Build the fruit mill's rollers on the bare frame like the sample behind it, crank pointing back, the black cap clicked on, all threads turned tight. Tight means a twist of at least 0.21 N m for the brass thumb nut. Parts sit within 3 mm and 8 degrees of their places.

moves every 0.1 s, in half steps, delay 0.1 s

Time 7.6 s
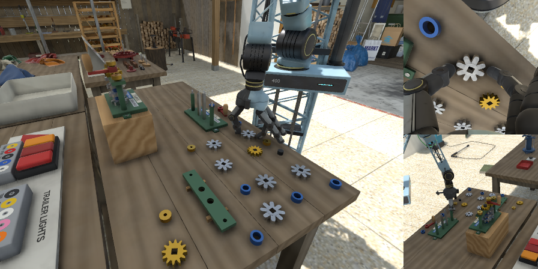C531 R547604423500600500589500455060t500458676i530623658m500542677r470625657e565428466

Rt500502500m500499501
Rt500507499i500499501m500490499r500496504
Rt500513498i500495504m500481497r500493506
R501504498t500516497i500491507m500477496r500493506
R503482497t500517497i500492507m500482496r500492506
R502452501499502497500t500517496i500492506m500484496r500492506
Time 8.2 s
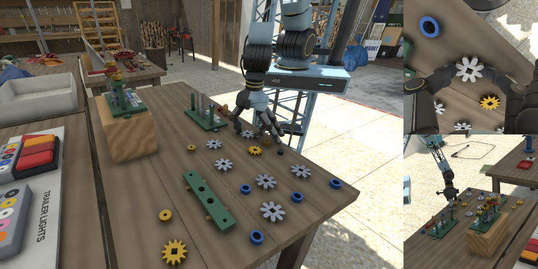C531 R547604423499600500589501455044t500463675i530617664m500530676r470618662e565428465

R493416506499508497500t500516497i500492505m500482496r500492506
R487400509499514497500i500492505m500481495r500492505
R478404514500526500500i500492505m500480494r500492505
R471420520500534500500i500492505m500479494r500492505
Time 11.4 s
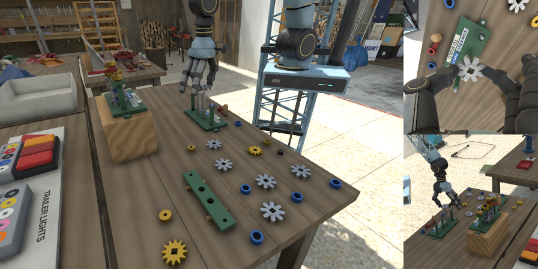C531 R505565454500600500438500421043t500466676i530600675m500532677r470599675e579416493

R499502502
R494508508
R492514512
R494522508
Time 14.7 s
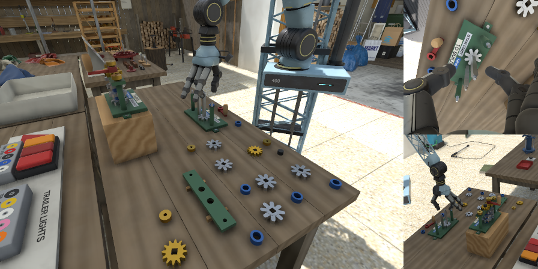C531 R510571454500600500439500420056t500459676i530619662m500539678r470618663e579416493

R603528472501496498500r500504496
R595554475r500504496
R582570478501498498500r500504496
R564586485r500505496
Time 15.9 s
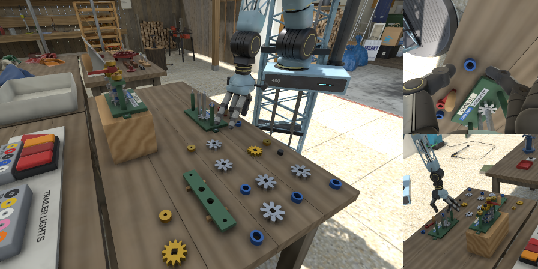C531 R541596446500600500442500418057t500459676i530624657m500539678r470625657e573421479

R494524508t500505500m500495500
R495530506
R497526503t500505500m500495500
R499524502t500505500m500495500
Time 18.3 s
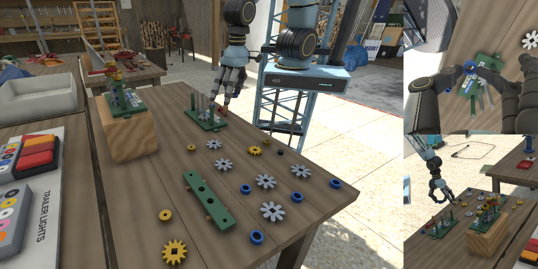C531 R532570451500600500436500423022t500474675i530595676m500519676r470604673e592413496

R399474544500528500500
R397478544502526501500t500513496m500481493
R401486545502526501500
R409498540502524501500e445514495
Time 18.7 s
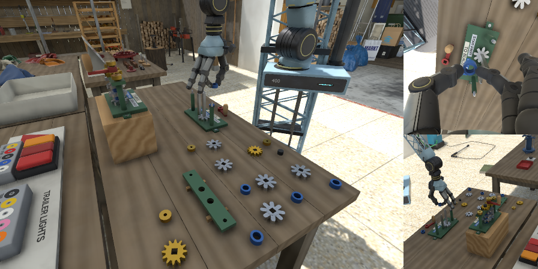C531 R511564460500600500423500436021t500475675i530595677m500519676r470604673e586414497

R439520529502516501500
R467534514501508503500
R490528502t500511497m500483493
Rt500512496m500481492
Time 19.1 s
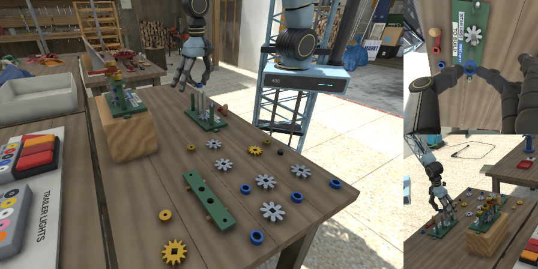C531 R498567466500600500416500447021t500475675i530595677m500519676r470604673e575417495

Rt500508498i500499500m500487495
R502498501500500500500t500504499m500493497
hold
R500500500
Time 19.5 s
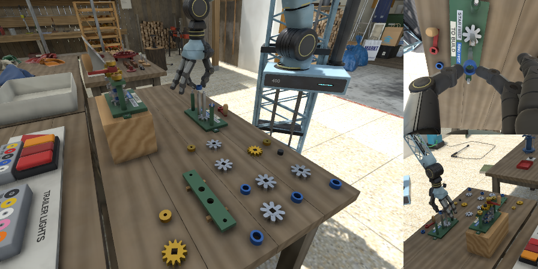C531 R497568466500600500415500447021t500474675i530593677m500519676r470604673e574417494

Ri500501500
R500504500499500502500
R499506502498500505500
R499506502498500505500
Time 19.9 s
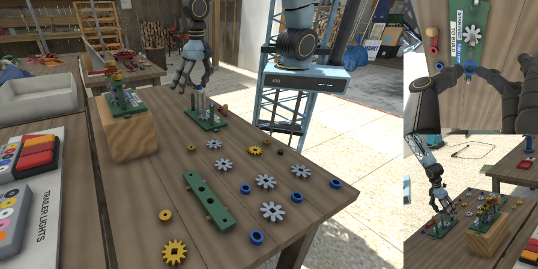C531 R497569466499600500415500447022t500474676i530595677m500520676r470604673e574417494

R501506503498500504500
R502516501499500502500
R500526500
R498532499
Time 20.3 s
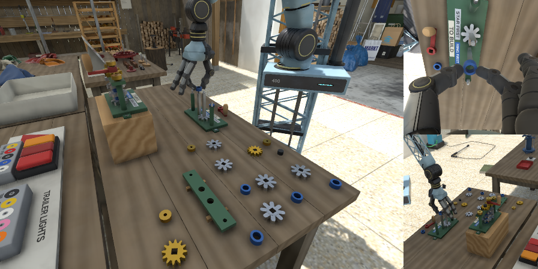C531 R497571466497600499415496447022t500474676i530595677m500520676r470604673e574417495

R500536500
R500548500
R500562500
R500574500
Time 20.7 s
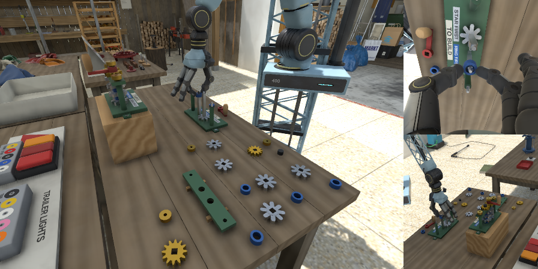C531 R497578466496600499415496447022t500474676i530595677m500520676r470604673e568420492

R502574501t500505499m500491497
R502566501t500507498m500488496
R500554500t500509497m500486495
R500540500t500510497m500485494
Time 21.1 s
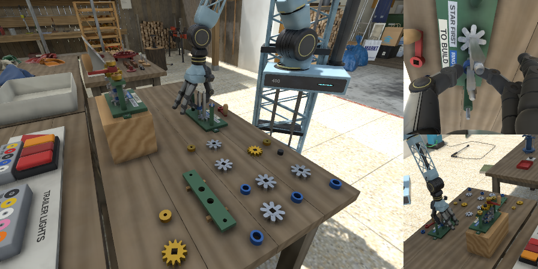C531 R497593466497600499415497447022t500474676i530594677m500519676r470604673e557425487

R502528501t500506498i500499500m500492497
R501516503t500505499m500493498
hold
Ri500501499m500491497
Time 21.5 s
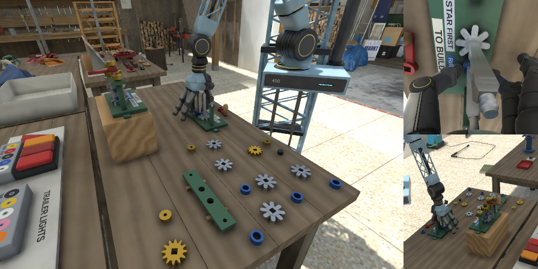C531 R497600466497600499415497447022t500474676i530593677m500519676r470604673e551429485

Rt500507498m500488496
Rt500506498m500490496r500503498
R500502500t500502499m500497499r500501499
Rt500499500i500499501m500501500r500501500
hold
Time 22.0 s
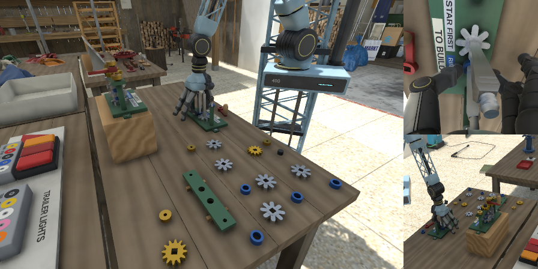C531 R497600466497600499415496447022t500474676i530594676m500520676r470603673e551429485

R500498500t500499500m500501500r500502499
R500480500t500498500
R500456500t500496500i500502499m500503500r500501499
R500428500t500492500i500512494m500508500r500507495
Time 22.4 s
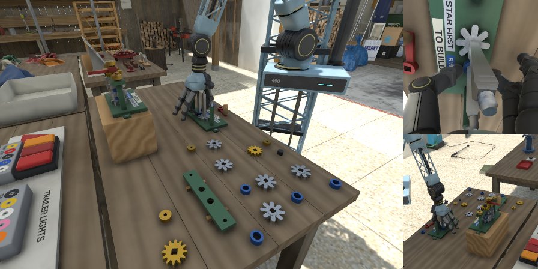C531 R497599466497600499415496447025t500473675i530593677m500522677r470605672e552428486

R500410500t500490500i500519490m500512501r500511492
R502398496t500489500i500519489m500513501r500513490
R504398486500504500500t500490500i500516489m500512501r500513490
R508412462501514498500i500512491r500510492
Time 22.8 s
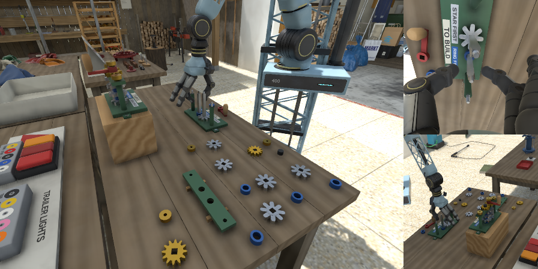C531 R497581466496600498415496447046t500464676i530611668m500533678r470614666e567421491

R515432439501522498500i500509492
R520466417499530497500m500502500r500503497
R523494405499534497500i500503497
R523514401500534496500i500503497
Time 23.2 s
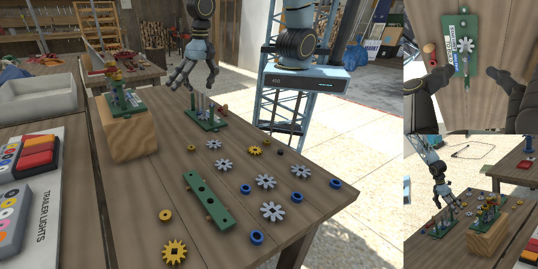C531 R500567455496600499409496459059t500457676i530621661m500540678r470624658e578417491

R524518399499534497500i500503497
R527520400499536497500i500503497
R526522400499536497500i500503497
R525526401499534497500i500503497
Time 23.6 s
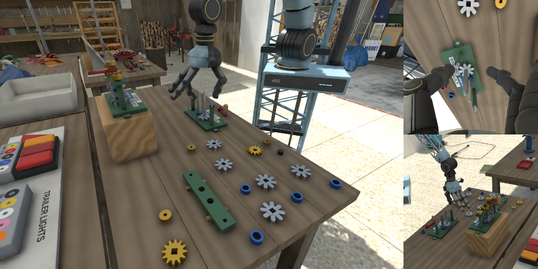C531 R505570434498600500401498484060t500457676i530619662m500541678r470624657e575420481

R524532403500534500500i500503497e482524443
R522544411500532500500i500503497e477528439
R519562423498528499500e474534431
R515576443498520499500i500505496e470538431
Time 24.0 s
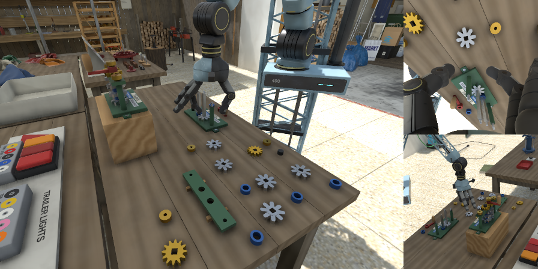C531 R511577415499600501400499509060t500457676i530616664m500541678r470624657e571425468

R511582461498512499500
R505572480498506499500i500506495
R501554492i500505496
R500526500i500504496
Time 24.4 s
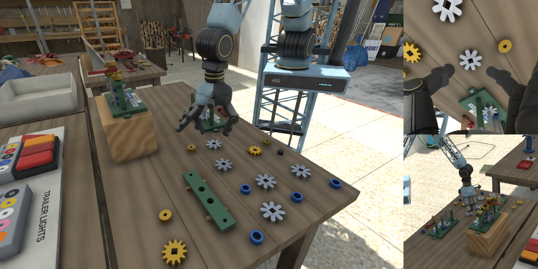C531 R513593405501600501402500519060t500457676i530620661m500541678r470624657e564433455

R501508503499500502500
hold
hold
R500512504
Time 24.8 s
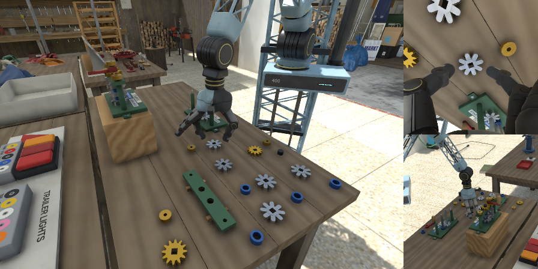C531 R513596406500600500402500520060t500457676i530624657m500541678r470624657e563434454

R500524509
R501530507
R502528505
R501526503
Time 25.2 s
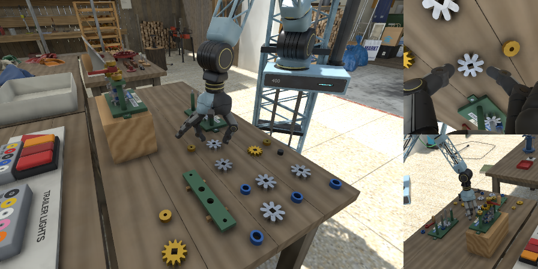C531 R513600407500600500402500520060t500457676i530624657m500541678r470624657e561436452

R500522500
R500512500
hold
hold
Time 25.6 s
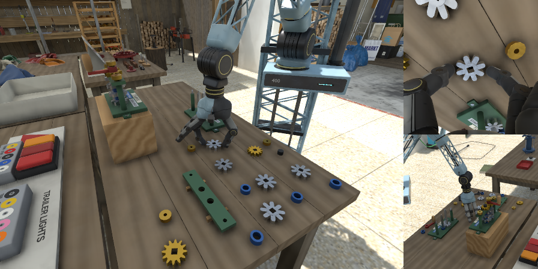C531 R513604407500600500402500520060t500457675i530624657m500541678r470624657e560438450

Rt500503500m500497500
Rt500505500m500496500
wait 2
Rt500505500m500496500
hold
Rt500505500m500496500
Rm500496500
Rt500505500m500496500
Rm500496500
Rt500505500m500496500
Rm500496500
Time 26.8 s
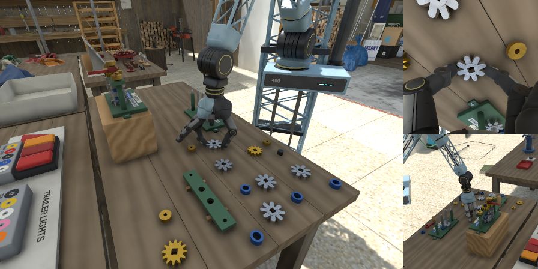C531 R513604407500600500402500519051t500462676i530624657m500536678r470624657e559438451

Rt500505500m500501500
Rt500505499i500499501m500493499r500498502
Rt500510498i500494505m500485497r500494505
Rt500515496i500493506m500477494r500493506
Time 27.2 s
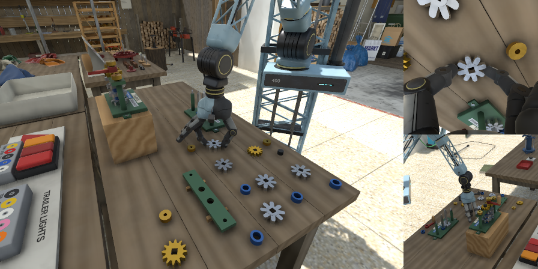C531 R514604407501600500402501519049t500463676i530624657m500535678r470624657e559438451

R499494502i500492506m500481495r500492506
R499470502t500516496i500492506m500481495r500492506
R498438504t500516496i500492506r500492506
R498408510499498502500i500492505r500492505
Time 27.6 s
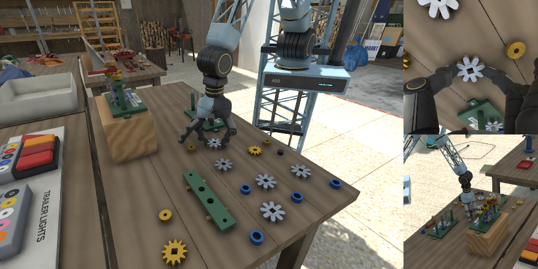C531 R513602407501600500402500520043t500465675i530615664m500531677r470615664e560437452

R495396522500494500500i500492505m500480494r500492505
R491396540500488500500i500492505m500479494r500492505
R484408559501482498500i500492505r500492505
R480424579501478498500i500492504r500492504
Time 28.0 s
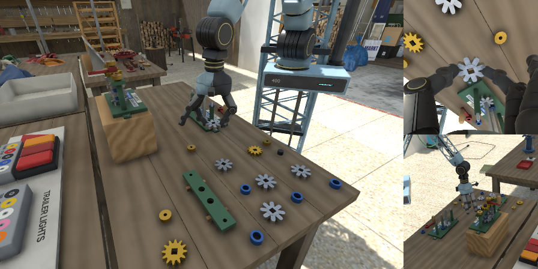C531 R512582411499600500401499515043t500466675i530605671m500532678r470605671e570427464

R474440591501474498500
R473452600502472501500i500495502r500495502
R473460604502472501500
R473464604503470499500
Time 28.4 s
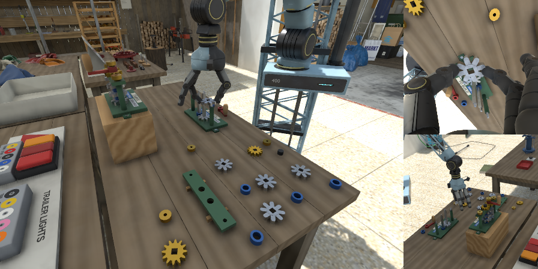C531 R507568429500600499400500497043t500466675i530597675m500532678r470597675e576420480

R472466606501470498500
R470466605500470500500
R474482602502472501500
R477508595503474499500
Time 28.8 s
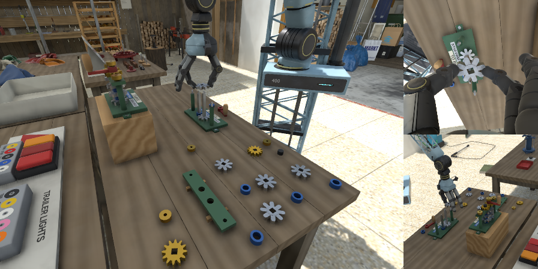C531 R501561451500600499403500476043t500466675i530596676m500532678r470596676e580416491

R480534570503480499500
R489546539
R499540513502496501500
hold
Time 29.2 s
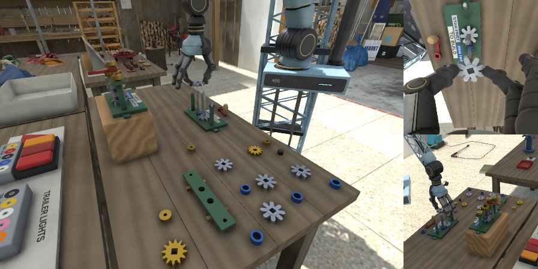C531 R497566466500600500407500462043t500466675i530596676m500532678r470596676e577417493

R498504499
hold
hold
hold
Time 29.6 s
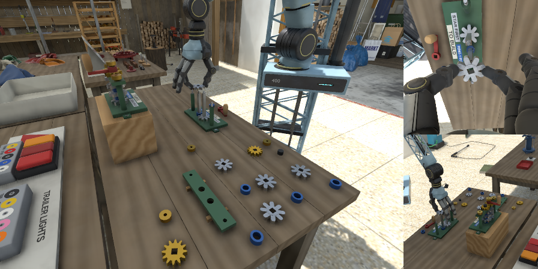C531 R497569466500600500408500462043t500466675i530596676m500532678r470596676e575417492

R503504499
R503512497
R503520497
R503526499
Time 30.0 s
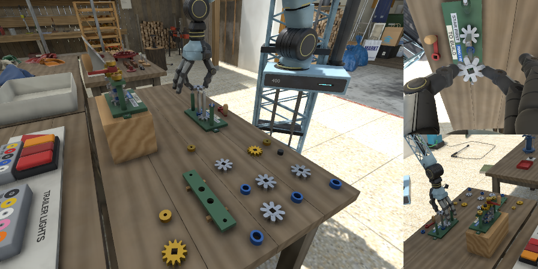C531 R498570466500600500408500462043t500466675i530596676m500532678r470596676e574418492

R500528500
R500532500
R500542500
R500554500
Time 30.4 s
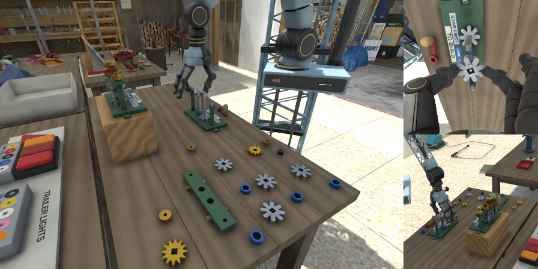C531 R498575465500600500408500462042t500466675i530596676m500532678r470596676e570419490

R500562500
R500566500e447526487
R499560502e452524489
R499548502
